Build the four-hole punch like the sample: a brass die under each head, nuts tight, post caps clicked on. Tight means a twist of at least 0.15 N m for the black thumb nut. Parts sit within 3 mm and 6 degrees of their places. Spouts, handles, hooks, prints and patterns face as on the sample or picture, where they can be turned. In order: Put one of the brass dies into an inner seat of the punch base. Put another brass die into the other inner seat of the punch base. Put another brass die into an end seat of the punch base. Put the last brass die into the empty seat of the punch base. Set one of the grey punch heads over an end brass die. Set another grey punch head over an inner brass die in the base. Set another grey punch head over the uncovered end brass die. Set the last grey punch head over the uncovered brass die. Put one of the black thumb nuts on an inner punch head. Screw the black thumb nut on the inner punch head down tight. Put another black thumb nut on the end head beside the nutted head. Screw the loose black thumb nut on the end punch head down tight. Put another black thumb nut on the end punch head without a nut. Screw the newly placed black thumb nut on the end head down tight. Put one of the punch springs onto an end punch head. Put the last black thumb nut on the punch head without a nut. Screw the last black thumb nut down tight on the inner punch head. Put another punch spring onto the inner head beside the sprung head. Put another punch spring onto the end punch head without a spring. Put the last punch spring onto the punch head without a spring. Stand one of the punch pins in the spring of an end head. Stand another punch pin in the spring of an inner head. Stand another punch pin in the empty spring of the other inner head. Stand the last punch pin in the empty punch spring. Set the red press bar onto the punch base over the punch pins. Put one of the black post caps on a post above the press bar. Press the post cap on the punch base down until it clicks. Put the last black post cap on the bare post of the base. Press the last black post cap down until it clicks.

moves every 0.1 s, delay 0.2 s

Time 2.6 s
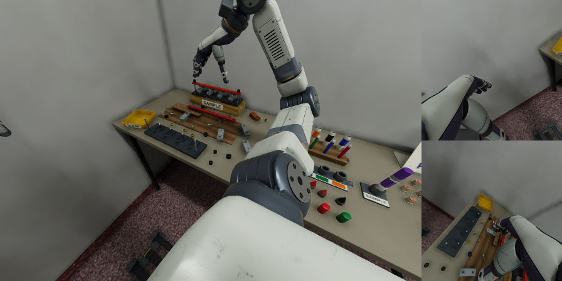C543 R500541372500600500414500551096t515488623i521606624m504606625r487607622l472604602e571556350 L382544311500600500586500449096t515512623i521394624m504394625r487393622l472396602e396530223 E440543

hold
R500498500 L500498500
R500492500e500492500 L500492500e500492500
R500483500e500483500 L500483500e500483500
R500476500e499477500 L500476500e500477500
R500472499e498475502 L501472499e501475501
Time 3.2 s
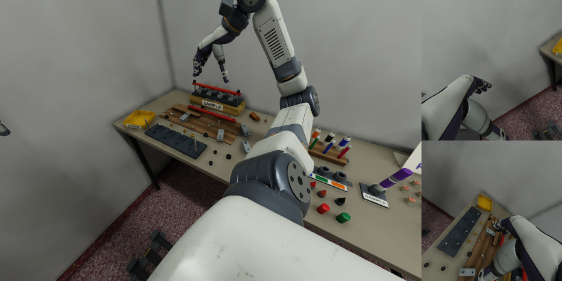C543 R500540372500600500414500551096t515488623i521606624m504606625r487607622l472604602e571555350 L382543311500600500586500449096t515512623i521394624m504394625r487393622l472396602e396529223 E440543

R500473500e498475501 L500473500e501475501
R500477500e500477500 L500477500e500476500
R500478500e501477500 L500478501e500477500
R500477500e501477500 L500477500e500477500
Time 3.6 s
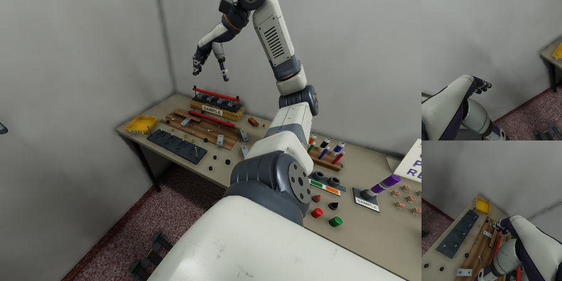C543 R500539372500600500414500551096t515488623i521606624m504606625r487607622l472604602e570555350 L382542311500600500586500449096t515512623i521394624m504394625r487393622l472396602e396529223 E440543

R500478500e500477500 L500477500e500478500
R500481500e502480499 L500482500e499480499
R500488500e504486498 L500489500e498486499
hold
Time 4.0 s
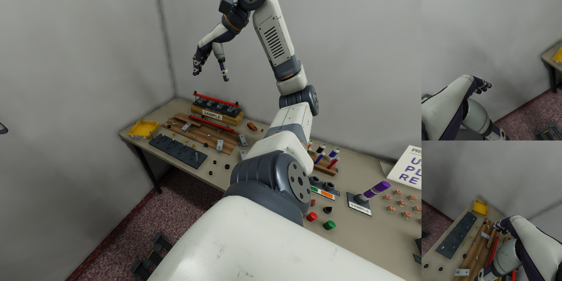C543 R500539372500600500414500551096t515488623i521606624m504606625r487607622l472604602e571555350 L383543311500600500586500449096t515512623i521394624m504394625r487393622l472396602e396529223 E440543

hold
hold
hold
hold
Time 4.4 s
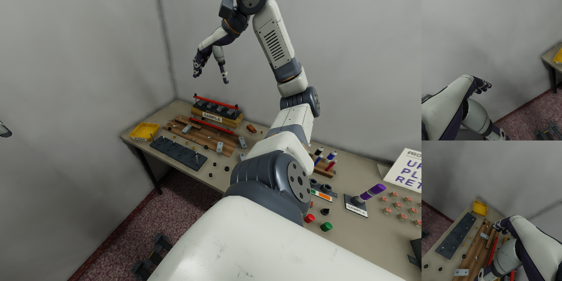C543 R500541372500600500414500551096t515488623i521606624m504606625r487607622l472604602e572556350 L382544311500600500586500449096t515512623i521394624m504394625r487393622l472396602e396530223 E440543

hold
R500500500 B500500497
B500500493
B501500486
B502500480
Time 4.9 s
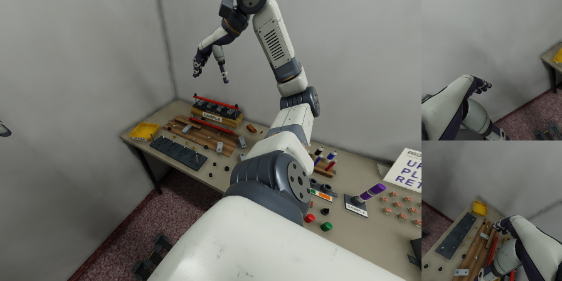C543 R500541372500600500414500551096t515488623i521606624m504606625r487607622l472604602e572556350 L383544311500600500586500449096t515512623i521394624m504394625r487393622l472396602e396530223 E440543

B502500474
B502500469
B502500463
B503500457
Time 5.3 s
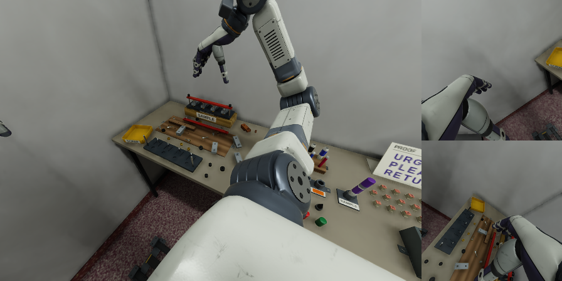C543 R500541372500600500414500551096t515488623i521606624m504606625r487607622l472604602e573556349 L383544311500600500586500449096t515512623i521394624m504394625r487393622l472396602e396530224 E440543

B503501452
B504501447
B505500443
B505501439
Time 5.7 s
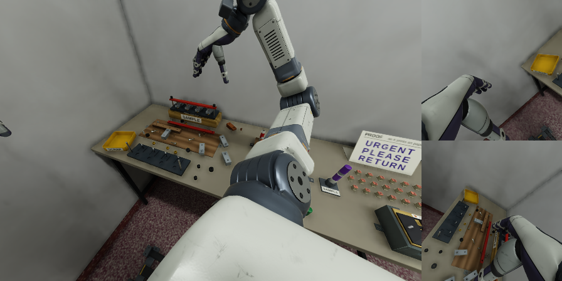C543 R500541372500600500414500551096t515488623i521606624m504606625r487607622l472604602e574556348 L383544311500600500586500449096t515512623i521394624m504394625r487393622l472396602e396530225 E440543

B505502434
B506502431
B506502428
B507503423
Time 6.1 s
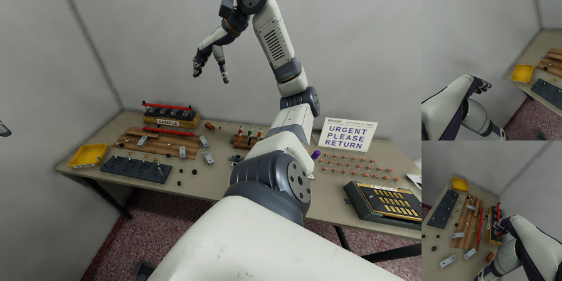C543 R500541372500600500414500551096t515488623i521606624m504606625r487607622l472604602e574556348 L383544311500600500586500449096t515512623i521394624m504394625r487393622l472396602e396530226 E440543

B507504421
B507504418
B507504417
B507505414
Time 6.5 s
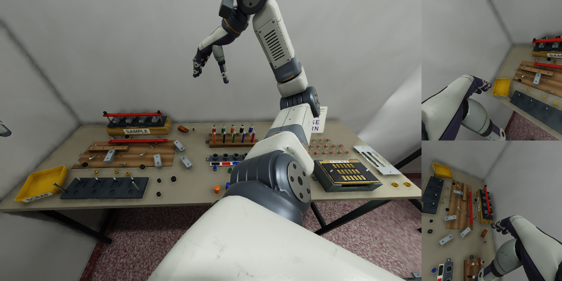C543 R500541372500600500414500551096t515488623i521606624m504606625r487607622l472604602e575556347 L383544311500600500586500449096t515512623i521394624m504394625r487393622l472396602e396530226 E440543

B506506413
B506506412
B506507412
B506508413
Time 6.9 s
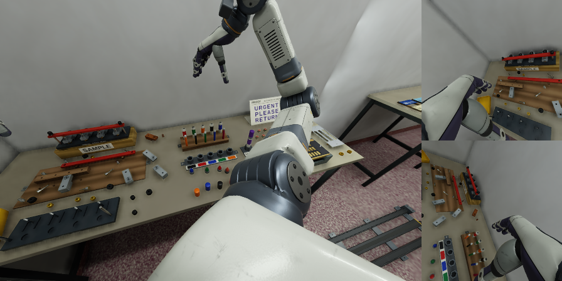C543 R500541372500600500414500551096t515488623i521606624m504606625r487607622l472604602e575556347 L383544311500600500586500449096t515512623i521394624m504394625r487393622l472396602e396530227 E440543

B506507413
B505507414
B503508415
B503508417
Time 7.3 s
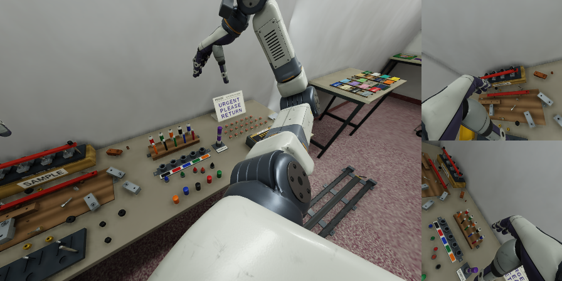C543 R500541372500600500414500551096t515488623i521606624m504606625r487607622l472604602e575556347 L383544311500600500586500449096t515512623i521394624m504394625r487393622l472396602e396530226 E440543

B503507420
B502507423
B501507426
B501506428
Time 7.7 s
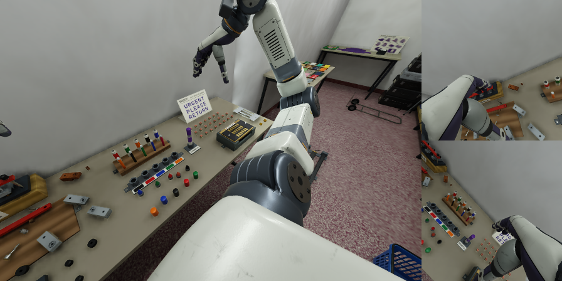C543 R500541372500600500414500551096t515488623i521606624m504606625r487607622l472604602e575556348 L383544311500600500586500449096t515512623i521394624m504394625r487393622l472396602e395530226 E440543

B501506431
B500505435
B500505440
B500504444
